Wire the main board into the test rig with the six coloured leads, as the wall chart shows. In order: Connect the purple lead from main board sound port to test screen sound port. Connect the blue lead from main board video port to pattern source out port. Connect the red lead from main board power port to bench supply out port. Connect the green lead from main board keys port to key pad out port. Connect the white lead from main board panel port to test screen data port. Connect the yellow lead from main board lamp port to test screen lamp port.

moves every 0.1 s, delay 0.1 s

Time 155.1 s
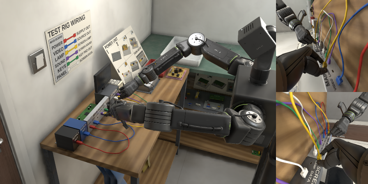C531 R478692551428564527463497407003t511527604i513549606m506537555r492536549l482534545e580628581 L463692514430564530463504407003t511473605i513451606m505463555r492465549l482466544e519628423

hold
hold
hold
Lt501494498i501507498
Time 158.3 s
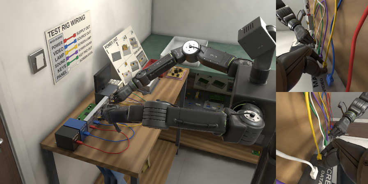C531 R470702554429565527462497407003t511528604i513548606m506538553r492536547l482535543e573637575 L456702518431566529463502407003t512472604i513452605m505462553r492464548l482465543e518635434

R496500501502500499500 L495500501498500501500t503483495i503516494
R495500502 L494500501t502481493i503518492
R495500502t502514496i502487495r499501500 L494500501498500501500t502479492i504521491
R495500502t502517494i503484493 L494501501t501477490i502524488
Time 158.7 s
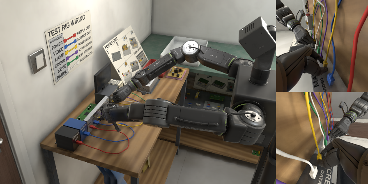C531 R470702554430566528462499407003t513528605i513548605m506538553r492536547l482535543e572636573 L455702518430566528462500407002t514471604i517452606m505462553r492463547l482465543e518635436

R496500502501501500500t502519493i504482492 Lt501475489i501526487
Rt502522492i504480491 L496501501
Rt502524490i505477489
R497500502501500500500t502526489i505475488
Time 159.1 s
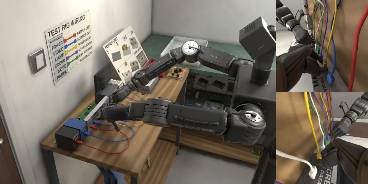C531 R469702554430566528462499408002t514528604i513548605m506538553r491536547l482535543e571636573 L455702518430566528462499407001t514471604i514451606m505462553r492463547l482465543e518635437

hold
Ri505475487
R498500502
hold
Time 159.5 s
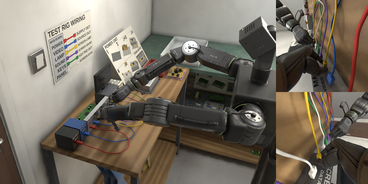C531 R469702554430566529462500407002t514529604i514548606m506538553r491536547l482535543e571636572 L454702518430566528462499407001t514471604i514451606m505462553r492463547l482465543e518635438

L497500500
R497500503 L496500500
R496500503t501525489i504476488 L495500501
R495500504 L494500501t502477490i505525488
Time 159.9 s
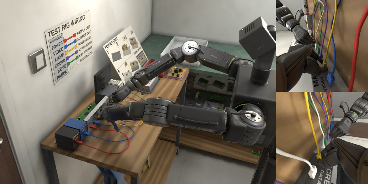C531 R469702554430566529462500407002t514529604i514548606m506538553r491536547l482535543e571636572 L454702518430566528462499407001t514471604i514451606m505462553r492463547l482465543e518635438

R493500504 L493500501
R493501504 L492500501
R493501504 L492500501
hold
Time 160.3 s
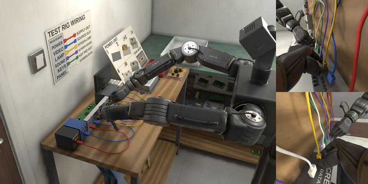C531 R468702555430566528462500407002t514529604i514548606m506538553r491536547l482535543e570636571 L454701519430566528462499408001t515471604i513452606m505462553r492463547l482465543e518635439

hold
R498501502 L496501500
R501501500t502524490 L499501498
R503501500 L502501498
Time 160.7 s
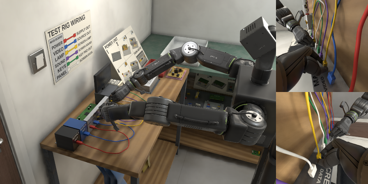C531 R468702555430566528462500407002t514529604i515548606m506538553r491536547l482535543e570637571 L454701519430566528462499408001t515471604i513452606m505462553r492463547l482465543e519635439

R504501499 L503500497
R504500499 L503500497
hold
hold
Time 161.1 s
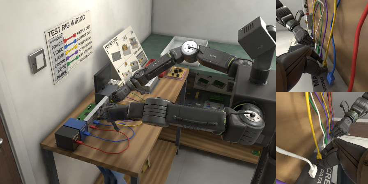C531 R468702555430565529462500408002t513529604i514548606m506538553r491536547l482535543e571636573 L454702518430566528462499407001t513471604i513451606m505462553r492463547l482465543e518635437

hold
Rt505523490i504477489 Lt504478491i505524489
R502500500t502512497i501489496 Lt502489497i502512496
Rt500499500i501500500 L501499499t500501500i500500499
Ri501501500 Li500499500
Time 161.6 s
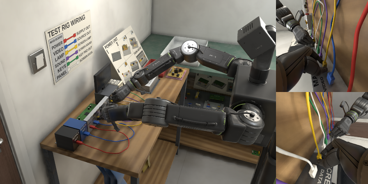C531 R469702555430565529462500407003t512528605i513549606m506538553r491536547l482535543e572636573 L454702518430566528462499407003t513471605i513450606m505462553r492463547l482465543e518634436

R501499500t501498500i501501500 Lt500502500i500499500
Rt501498500i500501500 Lt500502500i500499500
Rt501497500i500502500 Lt500503500i499498500
Rt500495500i499507499m500499504r500500502l500499503 Lt500505500i499494499m500500502r500500502l500501501
Rt500497500i499505499m500498506r500498505 Lm500502504r500502505l500502504
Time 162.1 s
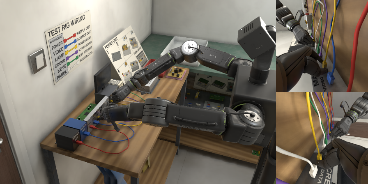C531 R469702555430565529462500408008t513525605i514552606m506538553r491536547l482535543e572636573 L454702518430566528463499407007t512474605i513447606m505462553r492463547l482465543e518634436

Rm500498506r500499503l501498503 Li500497499m500503505r500503505l500501503
Rm499500505r500498505l501499504 Lt500501500m500501505r500502505l501502503
Ri499500500m499501504 Li500501500r500500503l501501504
R501499500m500500502 L500500500m500499503r500500502
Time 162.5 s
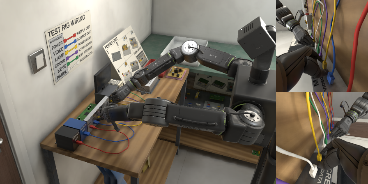C531 R469702555430565529462500408011t512522605i513557605m505536560r491534553l482533548e572636573 L454702518430566528463499407011t512478605i513443605m505464559r492466553l482467547e518634436

R500499500m500500502r500500502l500500501 Lr500500502
Rl500500501 L500499500m500500502
R501497500 L501497499m500500502
R502495499 L501494499
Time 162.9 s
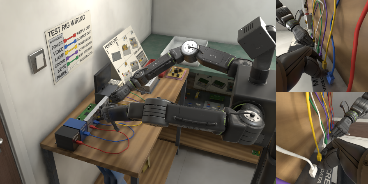C531 R468702555430565529462500408012t512522605i512557605m505536562r491534555l482533549e571636573 L454702518430566528463499407012t512478605i512443605m506464561r492466555l482468550e518635437

R502488499 L502488499
R502481499 L502480499i500499500
R507472500t500494500i500506500 L505472496t500506500i500494500
R514465500t500491500i500509500 L510465490t500509500i500491500
